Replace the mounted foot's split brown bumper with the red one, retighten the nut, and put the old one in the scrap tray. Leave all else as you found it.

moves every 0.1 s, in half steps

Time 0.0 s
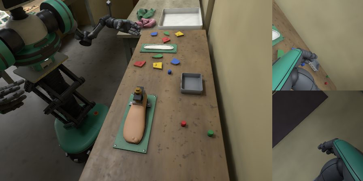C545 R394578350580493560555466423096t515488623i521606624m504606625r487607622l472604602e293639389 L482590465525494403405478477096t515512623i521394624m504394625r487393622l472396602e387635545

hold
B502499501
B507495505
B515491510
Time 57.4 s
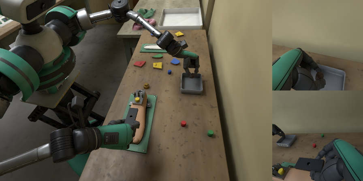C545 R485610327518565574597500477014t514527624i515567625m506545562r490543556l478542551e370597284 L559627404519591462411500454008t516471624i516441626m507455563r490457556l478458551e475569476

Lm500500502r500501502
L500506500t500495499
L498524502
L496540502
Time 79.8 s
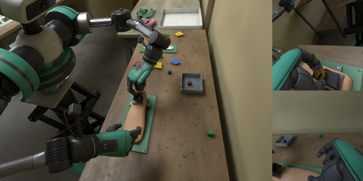C545 R484611323517564575598500478032t515514624i515579626m506544574r490540566l479540559e368592282 L494619374500600498588501548023t515473624i524434626m506436626r490457556l478458551e477575458

L500498502500578498500t500497499i500503499m500501499
L500498502502526500500t500501500i500499500m500499500
L500496504502458500500t499501500i500499500m500498500
L500494504504404500500t499502500i499498500m500498500e510496604
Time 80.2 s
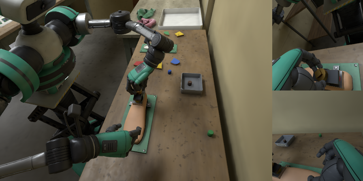C545 R484611322517564575598500478032t515514624i515579626m506544574r490540566l479540559e368592282 L494619374500600499589500546027t515475624i524433626m506434625r490457556l478458551e476575450

R500498502498500500500 L500494504504378500500t500502500i500497500m500497500
L498496502502374502500t500506500i500493500m500492500r500501502l500501501e493476621
L498498500500382502500t500506500i500493499m500490499r500502504l500501503
L498498498500390500500i500496500m500493500r500503505l501502506e482440576
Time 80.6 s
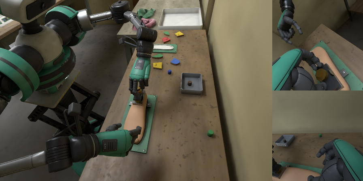C545 R484611323517564575598500478032t515514624i515579626m506544574r490540566l479540559e368591282 L494618374500600500525500597041t515481624i524425625m506425625r490459559l478459553e476570473

L498502498500400500500t500501500m500498500r500501506
L498500500500408500500m500501500l500500502e480420526
L498500500500414500500r500499503l500500502
L498500500500414500500r500500502e487444491
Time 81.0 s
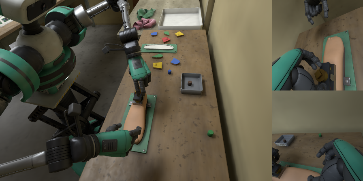C545 R484611323517564575598500478032t515514624i515579626m506544574r490540566l479540559e368592282 L493618374500600500462500593041t515481624i524425626m506425625r490459564l478460557e472555479

L500500500500412502500r500500502e503490482
Re502496500 L502498502500410500500l500500502e512518473
L502500500500400500500
L500500500502386502500
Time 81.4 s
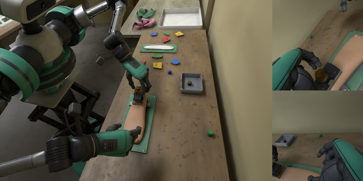C545 R484611323517564575598500478032t515514624i515579626m506544574r490540566l479540559e368591282 L494618374500600499413500549041t515481624i524425626m506425625r490459566l478461559e473554473

L498500498502376502500
L498500498502372502500i500502499m500501500r500501500e499492384
L498502498504372502500t500496500i500506499m500505500
L498504500504374504500i500505500
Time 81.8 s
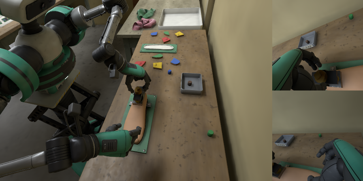C545 R484611322517564575598500478032t515514624i515579626m506544574r490540566l479540559e368591282 L494618374500600498407500463036t515479624i524429625m506428625r490460566l478461559e473553452

L496506500504374504500t500496500i500504500m500505500e482520395
L496502500504374504500t500497500i500504500m500505500e483542411
L496500498504408502500t500497500i500505500m500505500
L496502500502454502500t500497500m500505500
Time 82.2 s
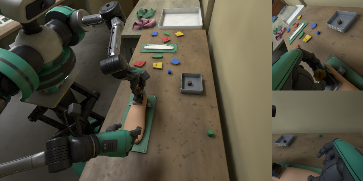C545 R484611322517564575598500478032t515514624i515579626m506544574r490540566l479540559e368591282 L494618374501600499456500410028t515475624i524433625m506432626r490460566l478461559e470560434

L498502500500488502500t500496500i499499500m500500499
L498500500500504502500t500499500
L498500500500538500500t501496499i499504499m500504499
L500500502498584498500t501490497i499509498m500508498r500499498l501500498e514472555
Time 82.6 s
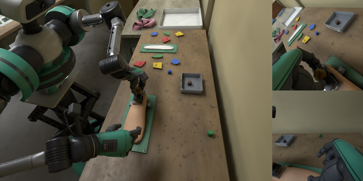C545 R484611322517564575598500478032t515514624i515579626m506544574r490540566l479540559e368591282 L494619374500600500443500418026t515474624i524433625m506432625r490460566l478461559e470560434

L500500502498614498500t501484496i499511498m499510497r500500497
L500498502498624498500i499509498r500500497l501500497e515470593
L500498500498624498500t501484496r500500497
R500500500 L500498500498624498500r500500497l501500498e508492614
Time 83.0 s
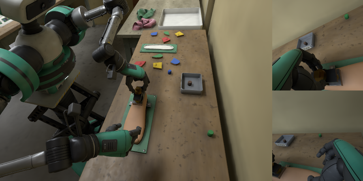C545 R484611322517564575598500478032t515514624i515579626m506544574r490540566l479540559e368591282 L494619374500600499400500491024t516474624i524435625m505435625r490460562l479460556e474555453

L500498502498624500500r500500497l500500498e503506616
L502498502498624500500e496512611
L502498502498616500500r500499497l500500498
L502498502496604498500
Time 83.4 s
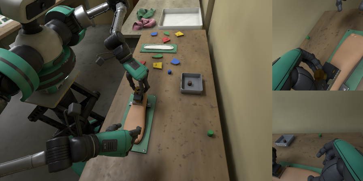C545 R484611323517564575598500478032t515514624i515579626m506544574r490540566l479540559e368591282 L493619374500600500427500569024t517473624i524434625m505435625r490460559l479460554e473557474

L502498500496596500500t499484496m501506498r500499498l500499498
L502498500498594500500e500532526
L502498500498592500500
L502498500496590502500t499485496r499499499l500499499e508538493
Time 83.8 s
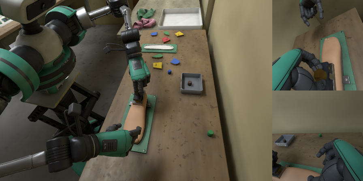C545 R484611323517564575598500478032t515514624i515579626m506544574r490540566l479540559e368591282 L493619374501600500485500599024t516473624i524434625m506434625r490459557l478459552e473564480

L502496500496594502500
L502496500496600500500
L502496500496608500500t498485495r500499499e515544431
L504496500498618502500
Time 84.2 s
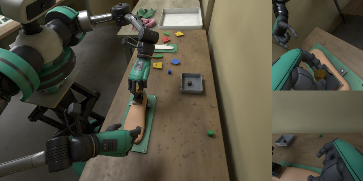C545 R484611323517564575598500478032t515514624i515579626m506544574r490540566l479540559e368591282 L493619374501600499554500584024t516473624i524434626m506434625r490458556l478459552e476573472

L504496500498624502500e507514375
L502498498498622502500t498488497i499508498
L502498498498590502500t499495499i499504499m500503499
L500498500498546502500t500501500i499500500m499500500
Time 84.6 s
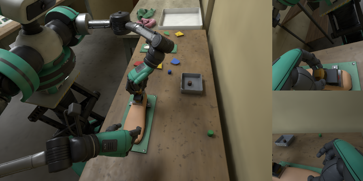C545 R484611322517564575598500478032t515514624i515579626m506544574r490540566l479540559e368591282 L494619374500600499596500528025t516473624i524433626m507433625r490458556l478459551e476575449

L500496500502478500500t500501500i500499500m500499500e503496520
L500494500504416502500t500502500i500499500m500498500
L500494502504382502500t500502500i500498500m500497500e505492622
L498496502502374504500t500505500i500495500m500495500r500500501
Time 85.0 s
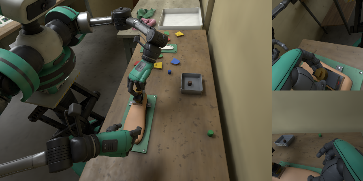C545 R484611323517564575598500478032t515514624i515579626m506544574r490540566l479540559e368591282 L494619374501600500566499575030t516475624i524430626m506430626r490458556l478459551e477574461

L496496500500380504500t499507500i500493499m500494500r500501502l500501504e488470607
L496498498500388502500t499505501i500496500r500502506l500501503e484448581
L498498498500396502500r500501504l501503504
L498498498500404502500i499500500l501502503e482428529
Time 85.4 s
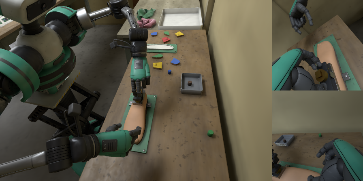C545 R484611323517564575598500478032t515514624i515579626m506544574r490540566l479540559e368591282 L494618374500600500495500600041t515481625i524425626m506425626r490459561l478461556e474565478

L498500500500410502500r500500502l501501503
L500500500500410502500
Re498500500 L500500500500410500500r500500502l500500502e499480482
L502498500502408500500r500500502e512520471
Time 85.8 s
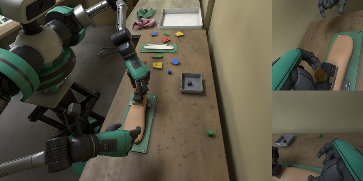C545 R484611323517564575598500478032t515514624i515579626m506544574r490540566l479540559e368591282 L493618374500600499438501578041t515481625i523425625m506425626r490459563l479461558e472554478

L502498500502400502500r500500502
L502500500502386502500r500500502l500499501
L500500498502376500500
L498500498502372500500t500498500i500501500m500501500
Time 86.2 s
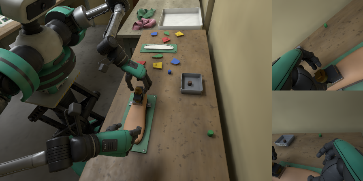C545 R484611323517564575598500478032t515514624i515579626m506544574r490540566l479540559e368591282 L494618374500600498400500510041t515481625i523425625m506425626r490459565l478461559e474555464

L498502500504372502500t500493500i500505500m500506500e493500380
Re500508502 L498502500504372504500l501500500
L498502500504372504500t500494500i500505500m500506500e476498388
L496504500504374504500t500499500i500505500m500506500e479524403
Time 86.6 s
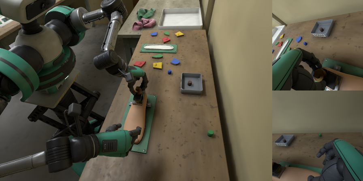C545 R484611323517564575598500478032t515514624i515579626m506544574r490540566l479540559e368592282 L494618374501600498430499428029t515475625i523431625m506432626r490459566l479461560e472556442

L498500498504404502500t500500499i500505500m500506500
L496504500502452504500i500505500m500501499
Lt500496499i500501499m500503498
Lt501489498i500503499m500506498r500500499l500500499
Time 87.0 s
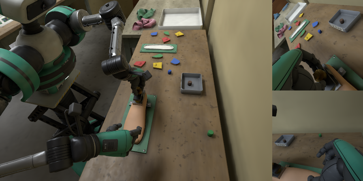C545 R484611323517564575598500478032t515514624i515579626m506544574r490540566l479540559e368592282 L494619374500600499457499410027t515475624i524434625m506433625r490459566l479461559e470560433

Lt501483496i499506498m500509497r500500497l500500497
L498500498500530500500t501482496i499509498m499510497
L498500500498578498500m499511496r500500497l501500497e505454544
L498500502498612498500r500500497
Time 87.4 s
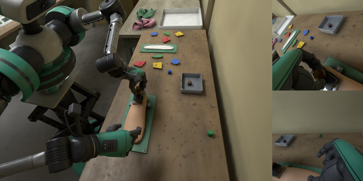C545 R484611322517564575598500478032t515514624i515579626m506544574r490540566l479540559e368592282 L494619374501600499429500430023t516472624i524435625m505433626r490459562l479461556e471556437

L498500504498624500500l501499498
L500500502498624500500t499484495r500500497l500500498
L502498502498624498500e512500611
L502498502498624498500r500499497l500500498e505506614
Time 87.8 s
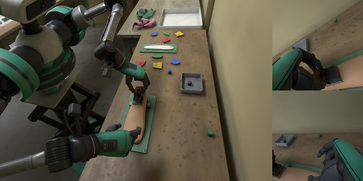C545 R484611322517564575598500478032t515514624i515579626m506544574r490540566l479540559e368592282 L493619374500600500401500511023t517473624i524435625m505434625r490460559l479460554e473552457

L502498502498624498500
L502498502498618498500e495522597
L502498502496608498500t498483495m501509497r499499498l500499499
L502498500496598500500
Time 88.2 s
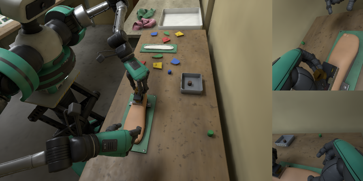C545 R484611323517564575598500478032t515514624i515579626m506544574r490540566l479540559e368591282 L493619374500600500439500579023t517473624i524435625m506434626r490458557l479459552e473556476

L502498500498594500500
L504498500498592500500t497484495r500499499l500499499
L504496500496590500500e508544499
L504496500496594500500
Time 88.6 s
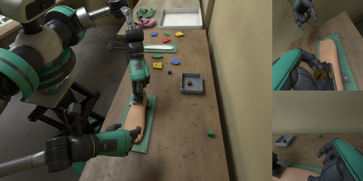C545 R484611323517564575598500478032t515514624i515579626m506544574r490540566l479540559e368592282 L493619374501600500499500600023t516473624i524435625m507434626r490457556l478458551e474564479

L504496500496598500500e515548457
L504496500496608502500
L504496500496618500500e513532407
L504496500496624500500
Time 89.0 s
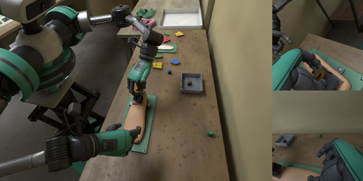C545 R484611323517564575598500478032t515514624i515579626m506544574r490540566l479540559e368592282 L493620375501600499569500572023t516472624i524435625m507433626r490457556l478458551e477573467

L504498498498624500500t497485496i498507498m499509497
L502498498498594502500t499494499i499503499m500504499e490498392
L502498498500550502500t500501500i500501500m501500500
L502496498502484502500t500501500i500499500m501499500
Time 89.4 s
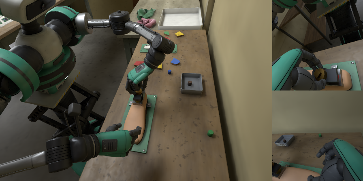C545 R484611322517564575598500478032t515514624i515579626m506544574r490540566l479540559e368592282 L494620374500600499596500527026t517473624i525433626m507432626r490457556l478458551e476574448

L500494500504422502500t499502500i500499500m500498500
L500494502502384502500t499502500i499499500m500498500e507494624
L498494504502374502500t500504500i500497500m500496500
L496496502502378504500t500508499i500493499m500493499r500501504l500502504
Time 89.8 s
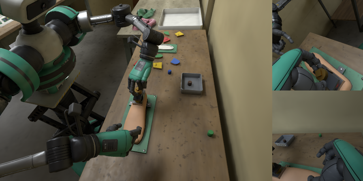C545 R484611323517564575598500478032t515514624i515579626m506544574r490540566l479540559e368592282 L494619374501600500550499586033t516477624i525430626m507429626r490457556l478458551e477572467

L496498498500388504500t499506500i499493499m499495499l500501503e484450581
L498498496500396502500t499503500i499496500r500502506l501502506
L500498500502404502500l501500503
L500500500500410502500r500500502l500500503e482426507
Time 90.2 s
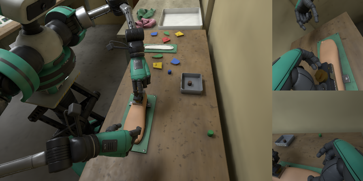C545 R484611322517564575598500478032t515514624i515579626m506544574r490540566l479540559e368592282 L493618374500600500482500598042t515482624i524425626m506425625r490460562l478460557e473561479

L500500500500414500500r500500502l500500502
L500500500500414500500r500501503e495466484
Re502500500 L500500500502412500500e508512477
L502498500502404500500r500500502l501500501e513520459
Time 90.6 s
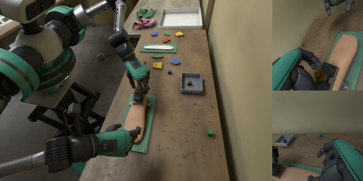C545 R484611323517564575598500478032t515514624i515579626m506544574r490540566l479540559e368592282 L493618374500600499429500571042t515482624i524425626m506425625r490460565l478460558e472554477

L502498500502390502500
L500500500502378502500
L500500498502374500500e502488388
L498502498504372500500t500496500i500505500m500505500
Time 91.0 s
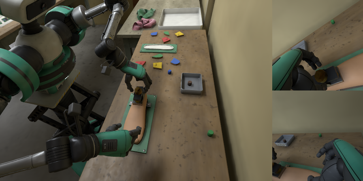C545 R484611323517564575598500478032t515514624i515579626m506544574r490540566l479540559e368591282 L494618374500600498400500494042t515482624i524425626m506425625r490460566l479460559e474553460

L498502500504372502500t500495500e490508386
L496504500504372504500i500506500m500505500e484518393
L498502500504374504500t500496500i500506500m500505500e485540403
L496500498504392504500t500497500i500506500m500505500
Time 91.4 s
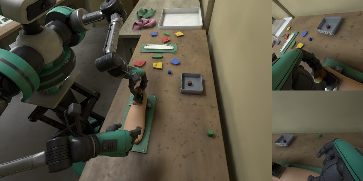C545 R484611323517564575598500478032t515514624i515579626m506544574r490540566l479540559e368592282 L494618374501600499442499419029t516476624i524433626m506432626r490460566l479460559e471557438

L496502500502436504500t500496500i500506500m500505500
L496502502500476502500t499496500i500501499m500501499
L496500500t499496500
L496500500500522500500t500496499i499504499m500504499
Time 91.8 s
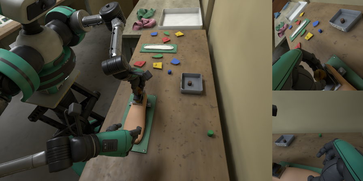C545 R484611323517564575598500478032t515514624i515579626m506544574r490540566l479540559e368592282 L494619374500600499458499409026t515474625i524434625m506432625r490460566l479460559e470561433

L498500500500566500500t501490497i499508499m500508498r500500498l500500498
L498500502498606500500t501485495i498512497m500511496r500500497e515466571
L498498502498622498500t500485496m500509497r500500497l501500497
L498498502498624498500t500484495r500500497
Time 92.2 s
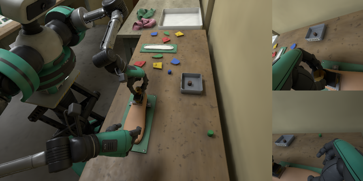C545 R484611322517564575598500478032t515514624i515579626m506544574r490540566l479540559e368592282 L494619374500600499408500461022t517473624i524437625m506435625r490460563l479460557e473556445

L500498502498624498500r500500497l501500498e510488610
L500498502498624498500i499509498r500500497l500500498
L500498502498624498500e499508614
L502498502498622500500t498484496r500499497l500500498
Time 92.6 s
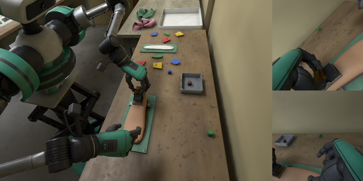C545 R484610322517564575598500478032t515514624i515579626m506544574r490540566l479540559e368592282 L493619373500600500411500546022t517473624i524437626m506435625r490460560l479460554e474555467

L502498502498612500500
L502498502496602500500r500499498l500499498e494526559
L502498502496594500500
L504498502496590500500r499499499
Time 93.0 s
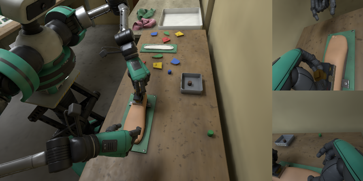C545 R484611322517564575598500478032t515514624i515579626m506544574r490540566l479540559e368592282 L493619374500600500463500593022t516473624i524437626m506435625r490459557l479459552e473560479

L504496502496590500500e506542502
L504496502496594500500t499483495r500499499l500499499
L504496502496598500500
L506496500496604500500e515544439
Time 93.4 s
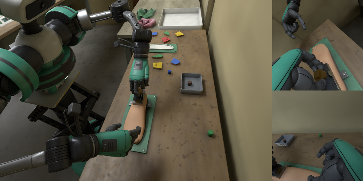C545 R484611323517564575598500478032t515514624i515579626m506544574r490540566l479540559e368591282 L493620374500600500528500596022t517473624i524437626m506434626r490458556l478458551e475570477

L506496500496614500500t498484495r499499499
L506496500496622500500
L506498500496626500500e500506370
L504498498498606500500t498492498i499506498m500505498
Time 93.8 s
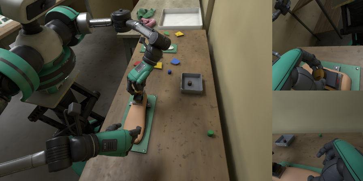C545 R484611323517564575598500478032t515514624i515579626m506544574r490540566l479540559e368591282 L493620375500600499590500543022t517472624i524436626m507434626r489457556l478458551e477575456

L502496498500566500500t499500500i500501500m500501500r501500500
L502496498500506502500t500502500i499500500m500499500
L502496498502440502500t499502500i500499500
L502494500502392502500t500502500i500499500m500498500e508496612
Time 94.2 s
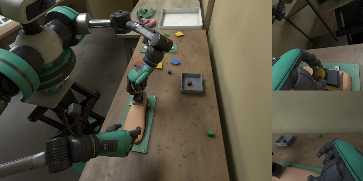C545 R484611322517564575598500478032t515514624i515579626m506544574r490540566l479540559e368592282 L494620374500600500586500551027t517475624i525433627m507432626r491458556l478458551e476575452

L500494502502374502500t500502500i500499499m500498499
L498494502502376502500t499507500i499491498m500493499r499501502l500501501
L498498498502384502500i499490498r500502506l501502505e486456587
L498498496500392502500t498504500i499493499l500501504e483432563
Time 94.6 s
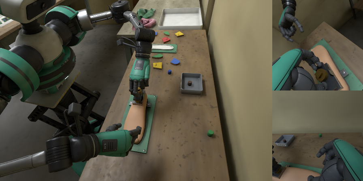C545 R484611323517564575598500478032t515514624i515579626m506544574r490540566l479540559e368591282 L494619374501600501519499598041t516481624i524424625m507426625r490459560l479460554e475570474

L498500498500402502500i499499500l500501502
L498498500498410502500i500502501r500500502l501502503
L500498500500414500500r500500502
L500500500500412500500e495460488
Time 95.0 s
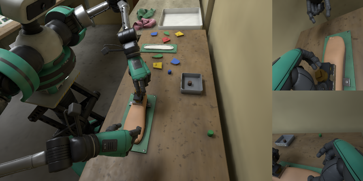C545 R484611323517564575598500478032t515514624i515579626m506544574r490540566l479540559e368591282 L493618374500600500458500591041t515481624i524425626m507425625r491460563l479462558e472556479

L502500500500410500500r499500502l500500501e504502480
L502500502500404502500r499500502e513520461
L502498500502392502500r500500502l500499501
L500500500502380502500
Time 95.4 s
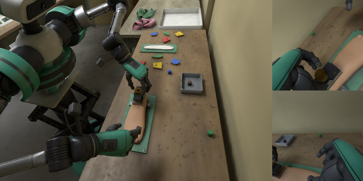C545 R484611323517564575598500478032t515514624i515579626m506544574r490540566l479540559e368591282 L493618374499600499409500542041t515481624i524425626m507425625r490460565l479461559e474557472

L500500498502374500500r500500501l500499501
L500502498504372502500t500497500i500504500m500503500e497496380
L498502498504372502500t500496500i500506500m500505500
L498502500504372504500t500496500i500506500e481504385
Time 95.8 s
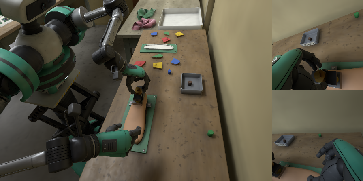C545 R484611322517564575598500478032t515514624i515579626m506544574r490540566l479540559e368591282 L494619374500600498411499455034t515478624i524430626m507429625r490460566l479461559e474556450

L496504500504374504500t500497500i500506500m500505500e476508395
L498500500504384504500t500497500i500506500m500505500
L496500498504428502500t500497500i500506500m500505500
Lt500497500i500501499m500505500
